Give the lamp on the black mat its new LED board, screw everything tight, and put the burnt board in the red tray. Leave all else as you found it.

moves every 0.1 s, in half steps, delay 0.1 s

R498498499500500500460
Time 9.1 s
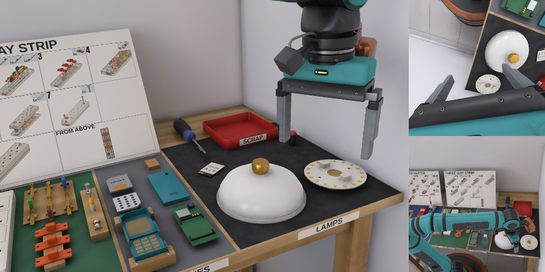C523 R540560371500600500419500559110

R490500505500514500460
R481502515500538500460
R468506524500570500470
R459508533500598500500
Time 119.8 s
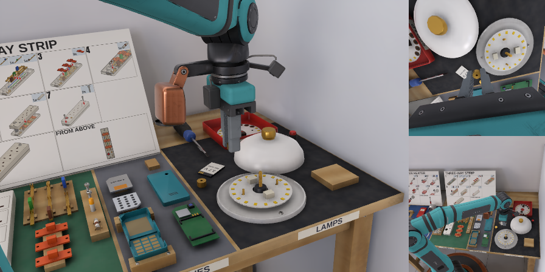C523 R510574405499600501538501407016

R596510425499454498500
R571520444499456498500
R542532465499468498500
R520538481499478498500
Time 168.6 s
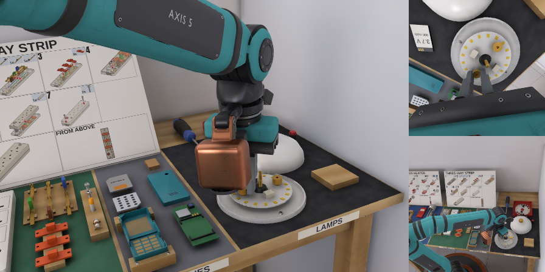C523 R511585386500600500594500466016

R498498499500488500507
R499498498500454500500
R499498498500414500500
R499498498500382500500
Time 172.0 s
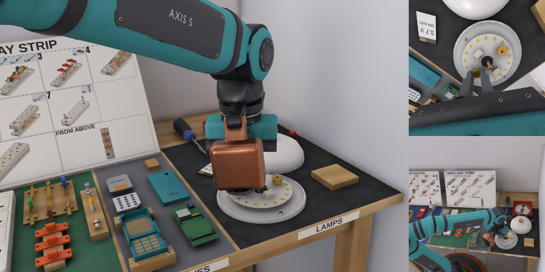C523 R511585386500600500598500481016

hold
hold
R499500498500502500510
R499500498500502500508
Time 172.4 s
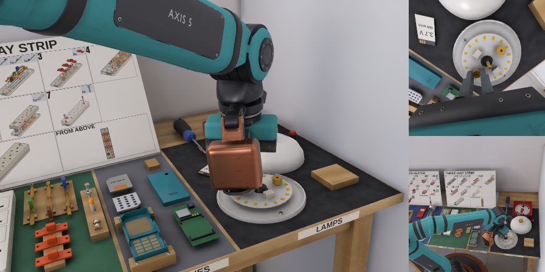C523 R511585386500600500598500479017

R498498499
hold
hold
hold
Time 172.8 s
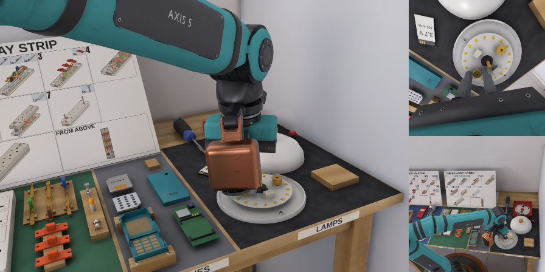C523 R511585386500600500598500478024

R499484498500492500500
R499466498500480500500
R499448498500448500500
R500436500500414500500
R501436502500386500500
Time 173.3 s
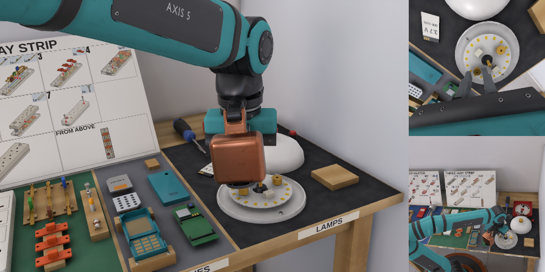C523 R511581386500600500599500488024

R502442507500370500500
R507458519500362500500
R515472534500358500526
R524486553500356500500
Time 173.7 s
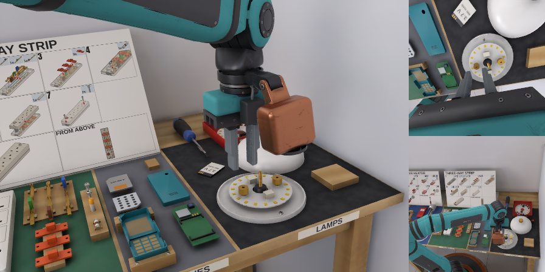C523 R512572387500600500587500550024

R529494569500356500500
R531498576500358500500
R534498581502358501500
R534498581502358501500
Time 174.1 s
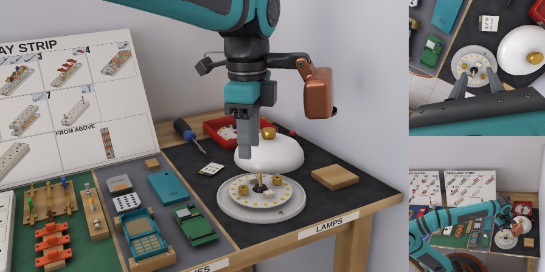C523 R516571396500600499527501596050

R533498583502356501500
R533498583502356501500
R535498584502358501500
R536498582502358501500
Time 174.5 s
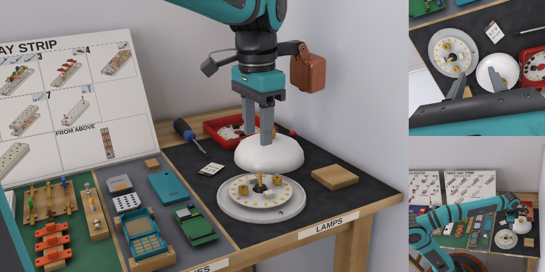C523 R522571411500600499444501583050

R534498581502362501500
R529498569502382501500
R521498554502410501500
R513498533502444499500
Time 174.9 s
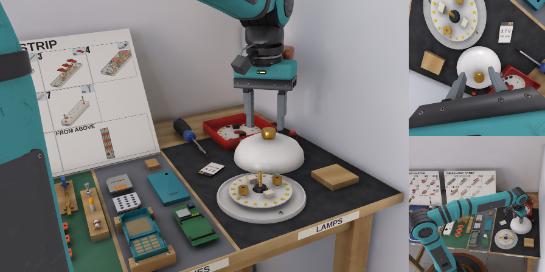C523 R526571422500600499405500532050

R507498517502470499500
hold
R502498501500496500500
hold
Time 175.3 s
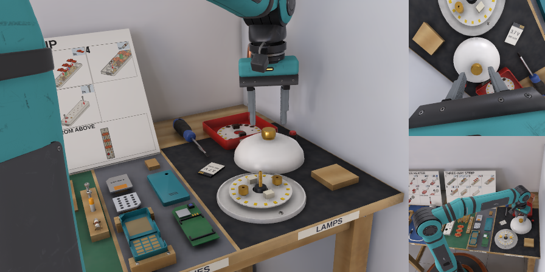C523 R528571427500600500400500508050

hold
hold
R499514498
R498528499
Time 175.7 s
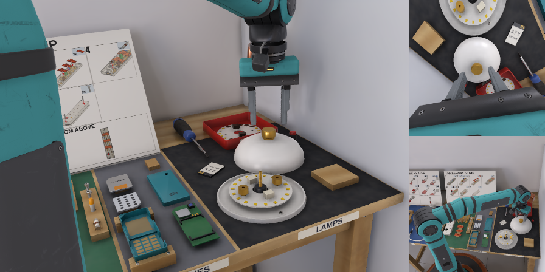C523 R528571427500600500400500508050

R498540499
R498540499
R499528498
hold
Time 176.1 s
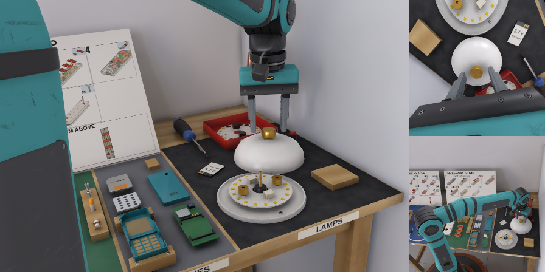C523 R528576427500600500400500508050

hold
hold
hold
R501498498500500500462
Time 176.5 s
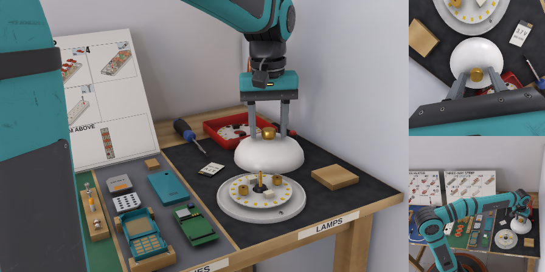C523 R528578427500600500400500508050

hold
hold
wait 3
R499484498
R497466495500496500500
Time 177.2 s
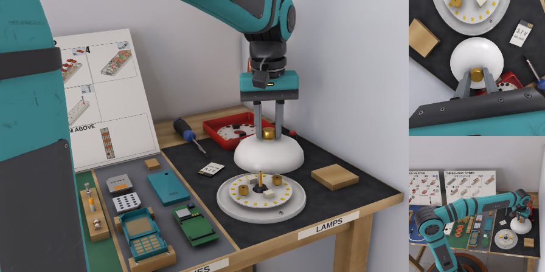C523 R528578427500600500400500508028

R496446493500482500500
R496434486500462500500
R493430475500430500500
R491432460500400500500
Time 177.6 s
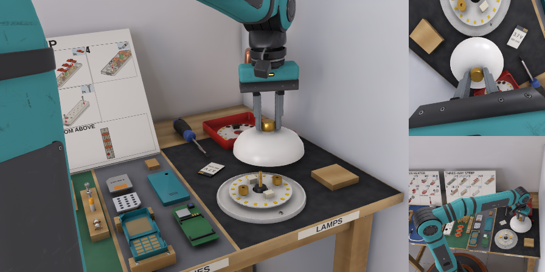C523 R528572426500600500400500500028

R486446442500378500500
R482466428500366500500
R477482416500362500500
R476490407500360500500
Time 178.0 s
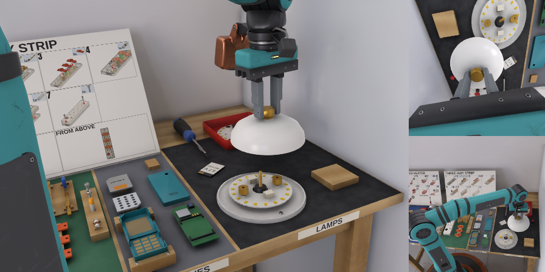C523 R526564419501600500417501445028

R475494403499360502500
R475496403498358499500
R476498407498358499500
R479504412498360499500
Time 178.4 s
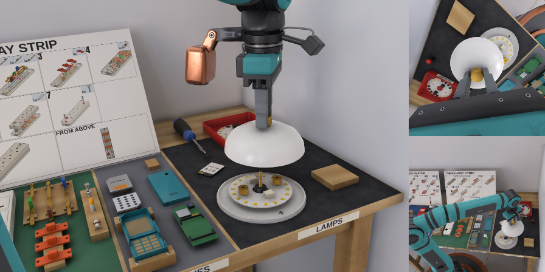C523 R523563404500600501478501403028

R481514425498368499500
R485528439498382499500
R489536459498412499500
R494536477500446500500
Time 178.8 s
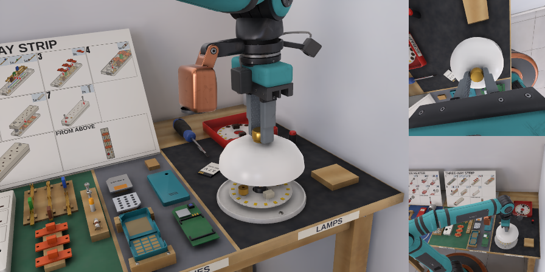C523 R520565392500600500548500412028

R497526491500474500500
hold
R499504498500496500500
R499498498
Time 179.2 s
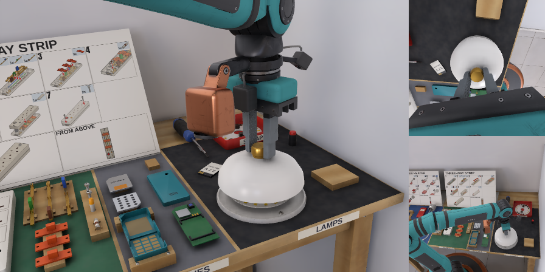C523 R519570389500600500567500426028

hold
hold
R499506498
R499516498
R498524499
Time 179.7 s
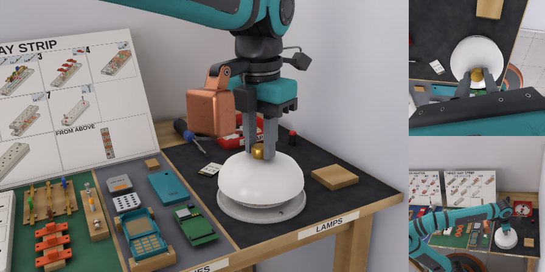C523 R519570389500600500568500426028

R500526500
R498526499
R499522498500508500500
R499514498500546500500
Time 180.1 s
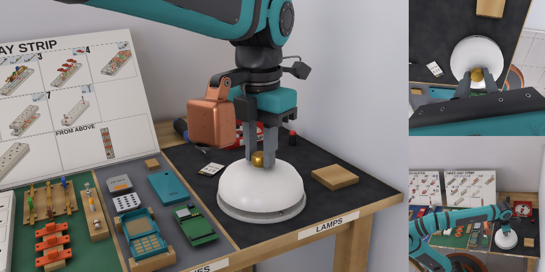C523 R519574389500600500568500426028

R499506498500592500500
R499502498500628500500
R499502498500646500500
R499502498500652500500
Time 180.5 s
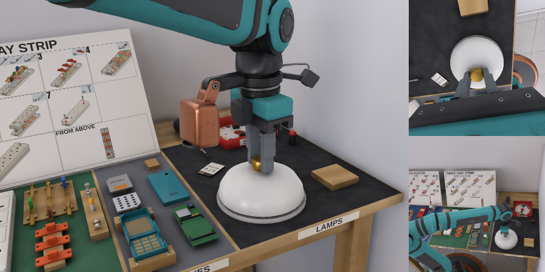C523 R519576389500600500537500407028

R499502498500654500500
R499502498500654500500
R499502498500654500500
R499502498500656500500
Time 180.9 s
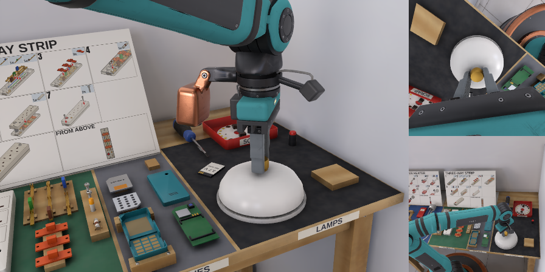C523 R519576389500600500457500410028

R499502498500656500500
R499502498500656500500
R498502499500656500500
R498502499500656500500
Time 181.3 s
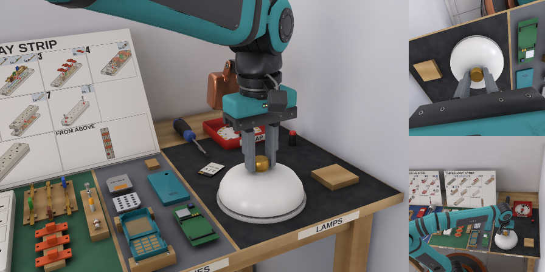C523 R519576389500600500404500472028

R498502499500656500500
R498502499500654500500
R498502499500654500500
R498500499500654500500
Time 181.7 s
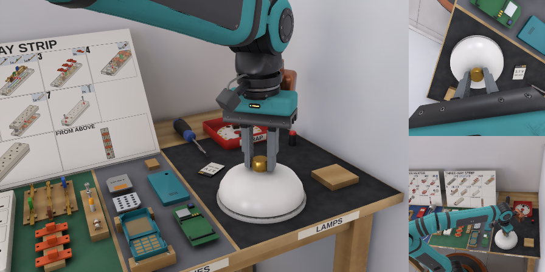C523 R519576389500600500415500552028

R498500499500656500500
R498500499500656500500
R498500499500656500500
R498500499500656500500
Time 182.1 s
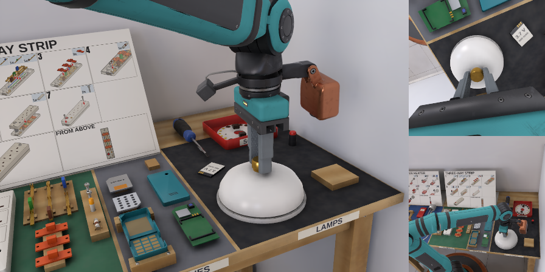C523 R519576389500600500492500600028

R498500499500656500500
R498500499500656500500
R498500499500654500500
R499500498500654500500
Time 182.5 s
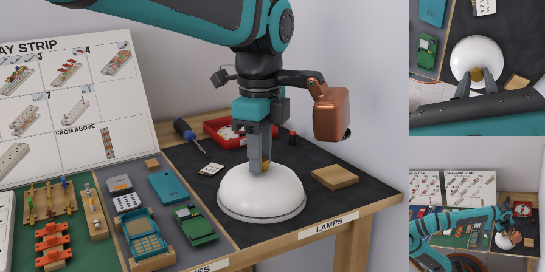C523 R519576389500600500568500573028

R499500498500654500500
R499498498500656500500
R499498498500648500500
R499498498500610500500
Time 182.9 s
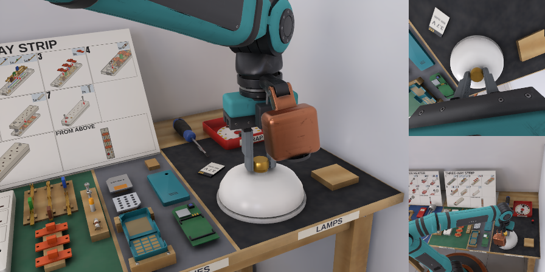C523 R519576389500600500600500509028

hold
hold
hold
hold
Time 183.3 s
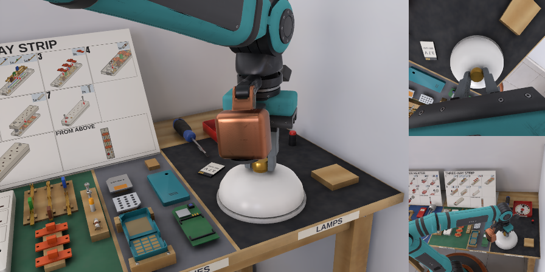C523 R519576389500600500593500463028

hold
R499498498500498500510
R499498498500488500500
R498498499500450500500
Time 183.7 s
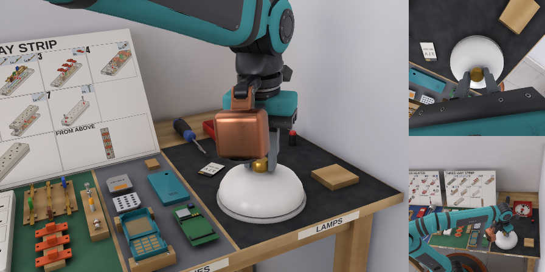C523 R519576389500600500592500462039

R498498499500406500500
R498498499500372500500
R499498498500354500500
R501498498500348500500
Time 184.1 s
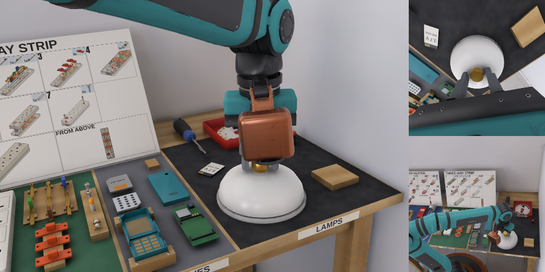C523 R519576389500600500600500499038

R501498498500346500500
R500498500501346498500
R498498499501346498500
R498498499501346498500
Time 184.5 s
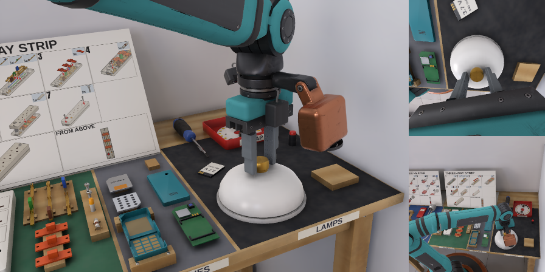C523 R519576389499600500569501573038

R499498498500346500500
R499498498500346500500
R499498498500346500500
R499498498502346501500
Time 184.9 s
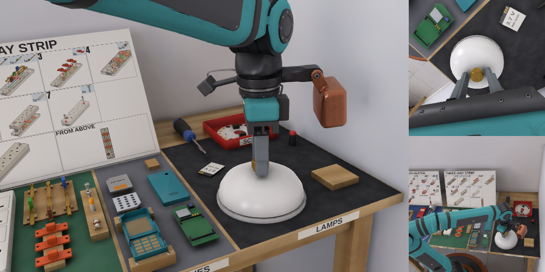C523 R519576389500600499492501600038

R499498498502346501500
R500498500502346501500
R500498500500346500500
R500498500500346500500
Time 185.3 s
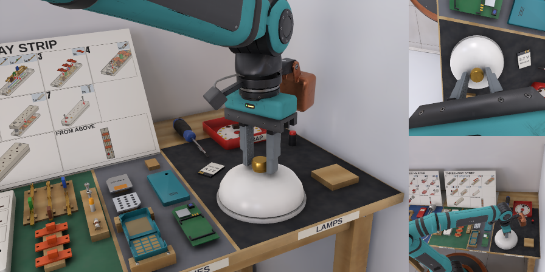C523 R519576389500600500421500562038

R499498498500346500500
R499498498500346500500
R499498498500346500500
R498498499500346500500
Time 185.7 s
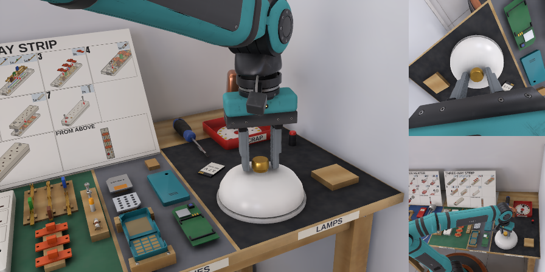C523 R519576389500600500401500483038

R498498499500346500500
R498498499499346502500
R501498498499346502500
R501498498500346500500
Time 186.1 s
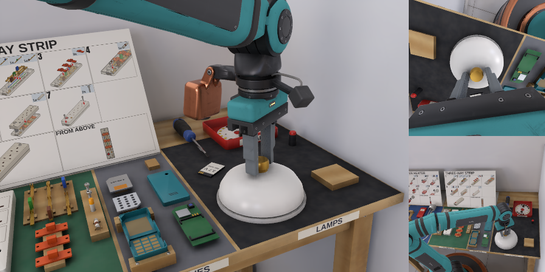C523 R519576389500600500455500411038

R501498498500346500500
R498498499500346500500
R498498499500352500500
R498498499500392500500
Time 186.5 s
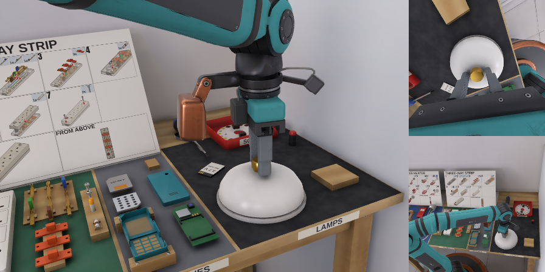C523 R519576389500600501526501403038

R499498498500436500500
hold
R501498498498492499473
hold
